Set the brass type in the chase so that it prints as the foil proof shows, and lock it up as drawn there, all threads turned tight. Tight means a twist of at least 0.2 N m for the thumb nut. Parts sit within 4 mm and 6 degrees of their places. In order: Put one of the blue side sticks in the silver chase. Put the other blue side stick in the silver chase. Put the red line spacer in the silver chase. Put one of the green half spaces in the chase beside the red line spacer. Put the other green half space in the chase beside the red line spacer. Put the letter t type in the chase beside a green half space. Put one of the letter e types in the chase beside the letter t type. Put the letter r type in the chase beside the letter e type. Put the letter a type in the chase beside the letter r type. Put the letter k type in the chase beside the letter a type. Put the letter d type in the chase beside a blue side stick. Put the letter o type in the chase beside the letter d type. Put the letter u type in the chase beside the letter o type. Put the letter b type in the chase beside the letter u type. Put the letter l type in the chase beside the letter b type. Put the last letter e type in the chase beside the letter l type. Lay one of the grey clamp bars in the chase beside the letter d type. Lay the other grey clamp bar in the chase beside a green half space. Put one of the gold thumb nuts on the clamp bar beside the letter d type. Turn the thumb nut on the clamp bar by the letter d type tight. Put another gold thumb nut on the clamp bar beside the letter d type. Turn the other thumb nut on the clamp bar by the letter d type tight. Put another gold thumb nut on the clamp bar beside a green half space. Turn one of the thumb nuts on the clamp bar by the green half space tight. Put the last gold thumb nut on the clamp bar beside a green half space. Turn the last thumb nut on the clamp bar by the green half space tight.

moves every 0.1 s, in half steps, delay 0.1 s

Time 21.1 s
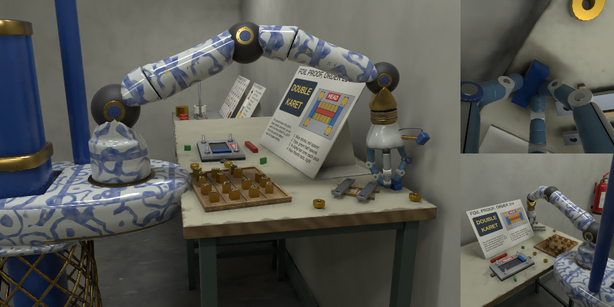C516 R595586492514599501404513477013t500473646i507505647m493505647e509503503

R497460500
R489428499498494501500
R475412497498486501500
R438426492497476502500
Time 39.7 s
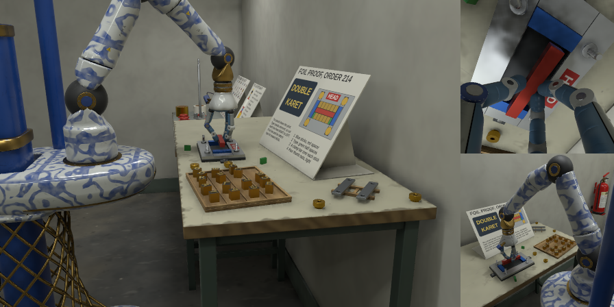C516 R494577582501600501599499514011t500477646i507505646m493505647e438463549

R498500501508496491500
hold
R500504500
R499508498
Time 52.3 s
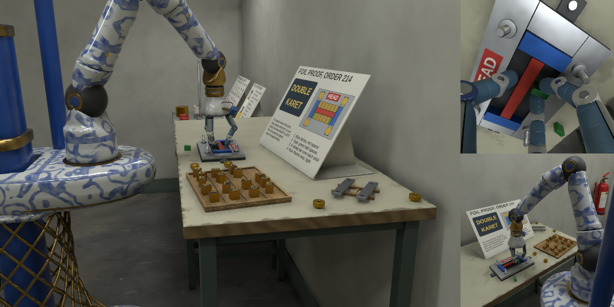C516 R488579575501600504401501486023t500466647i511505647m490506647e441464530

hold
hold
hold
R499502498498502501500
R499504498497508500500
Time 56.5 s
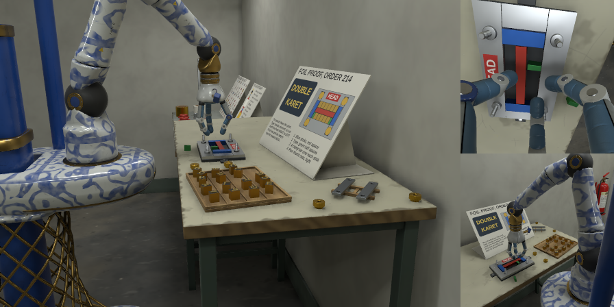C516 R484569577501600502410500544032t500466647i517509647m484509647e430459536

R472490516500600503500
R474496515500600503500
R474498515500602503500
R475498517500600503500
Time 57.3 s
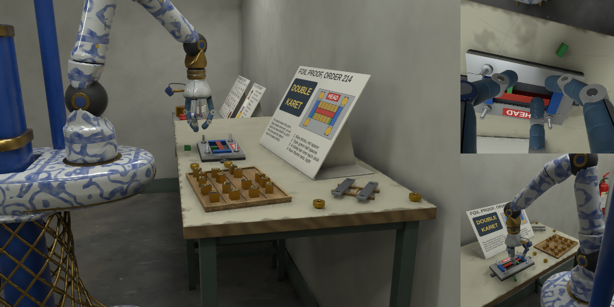C516 R473567584501600501536499593032t500466647i517509647m484509647e421456542

R474502515498600501500
R474506515498600501500
R472510516500600500500
R474514515500600500500
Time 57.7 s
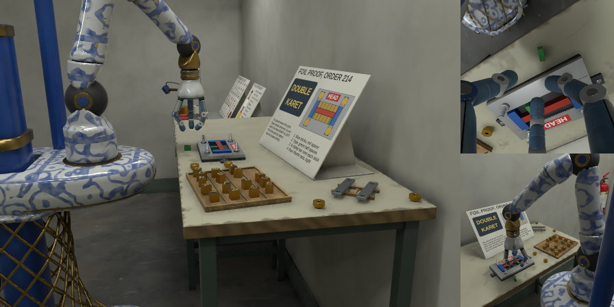C516 R467569587501600500589499545032t500466647i517509647m484509647e419456544

R475522514500594500500
R481530512500582500500
R486536508500562500500
R492536503500534500500
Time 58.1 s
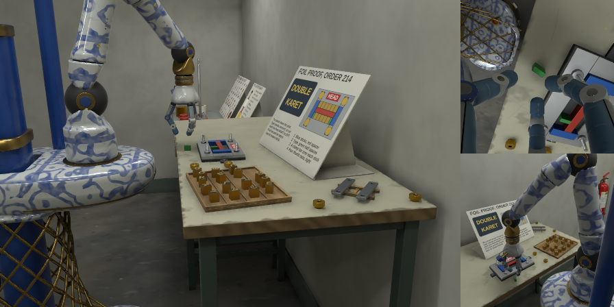C516 R463575589500600500599500488032t500466647i517509647m484509647e421457546

R498530501
R500516500
hold
hold
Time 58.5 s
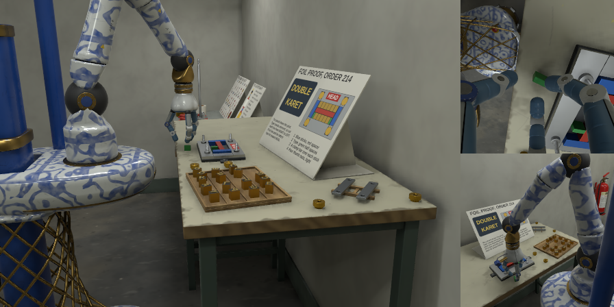C516 R462579590500600500599500483032t500466647i517509647m484509647e424458547

R498506501
R497512502501500502500
R497518502501498502500
R498522501
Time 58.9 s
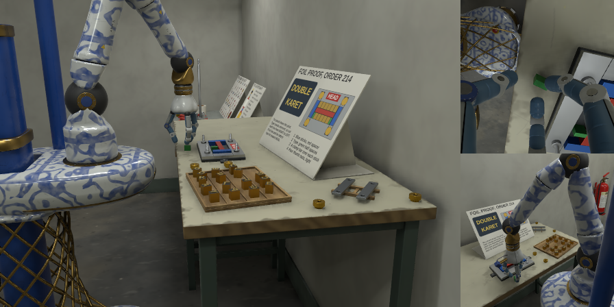C516 R462581590500600500599500484032t500466647i517509647m484509647e426459548

R500520503
R500514500
hold
R500502500
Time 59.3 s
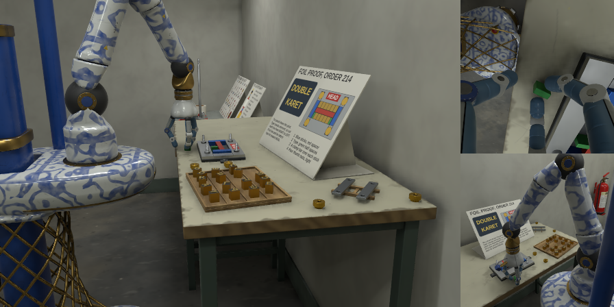C516 R462584590500600500599500484032t500466647i517509647m484509647e428460549

hold
hold
Ri493497500m506496500
hold
hold
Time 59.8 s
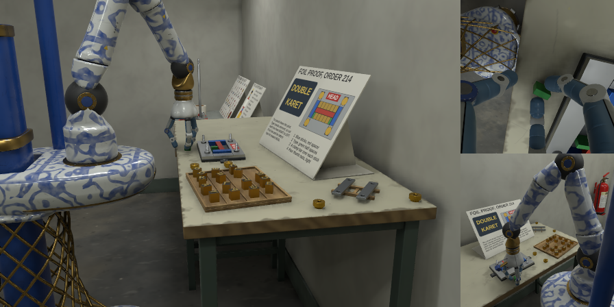C516 R462584590500600500599500484028t500466647i514508647m486508647e428460549

hold
Ri498498499m503499499
Ri497498498m504499498
Ri496498497m506500497
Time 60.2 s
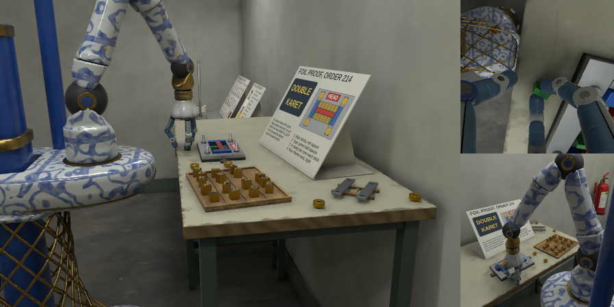C516 R462584590500600500599500484024t500466647i511506647m489506647e428460549

Ri495498497m506500497
Ri494499497m507501497
hold
hold
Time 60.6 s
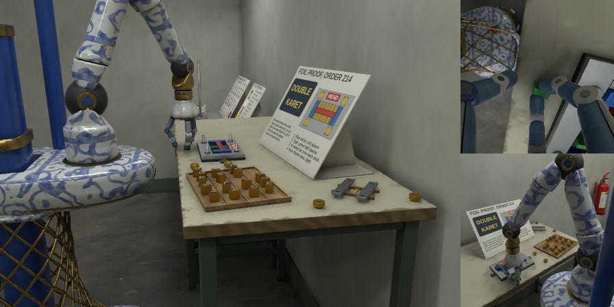C516 R462584590500600500599500484022t500466647i511505646m490506646e428460549

R500480500
R500460500500496500500
R504448499500472500500
R507444500500444500500
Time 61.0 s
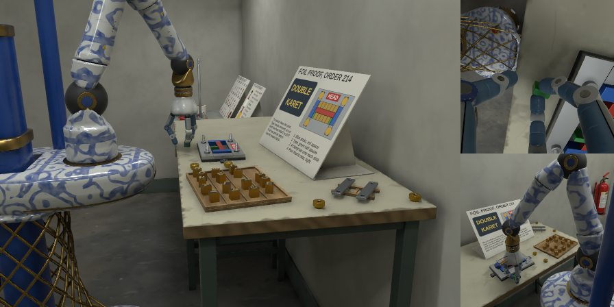C516 R462580590500600500599500485023t500466647i511505646m490506646e425458548

R513452497500422500500
R518464497501408502500
R522476499500400503500
R524484499500398500500
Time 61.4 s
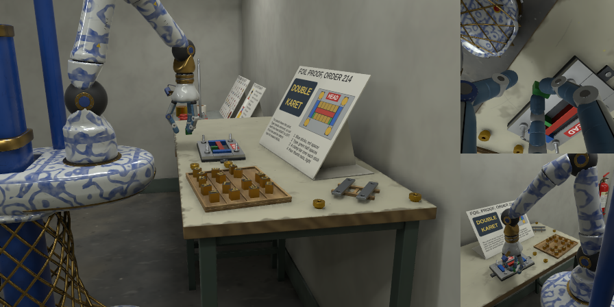C516 R464570590500600501593500536023t500466647i511505646m490506646e420456544

R525488496500398500500
R525492496500398500500
R526494498500400500500e524504489
R525498496500398500500
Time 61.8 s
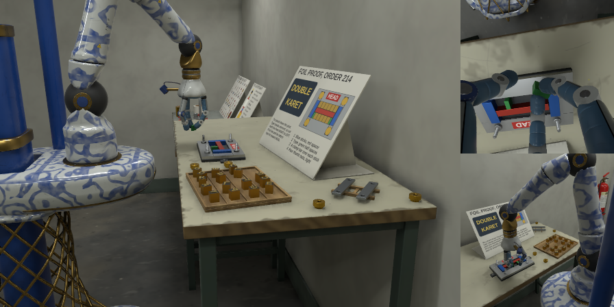C516 R470567589500600500535500594023t500466647i511505646m490506646e424457543

R526498495500398500500
R525500496502398499500
R526500498502400499500
R526500498500398500500
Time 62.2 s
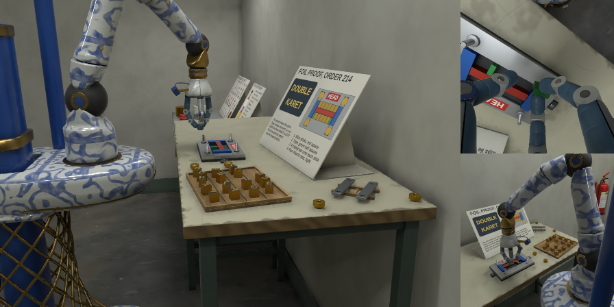C516 R476567588500600500463500593023t500466647i511505646m490506646e429459540

R528502497500400500500
R528504497500400500500
R529510495500400500500e543518474
R530514497500404500500
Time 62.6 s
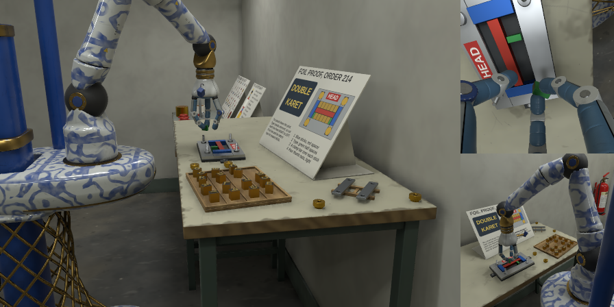C516 R482568588500600500410500543023t500466647i511505646m490506646e437462536

R526520495500418500500
R520526497502434499500
R512532499502460499500
R504530499
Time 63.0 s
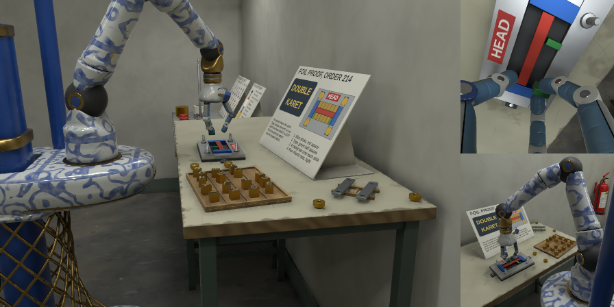C516 R486572587500600500400500493023t500466647i511505646m490506646e444465533

R500518500
hold
hold
hold
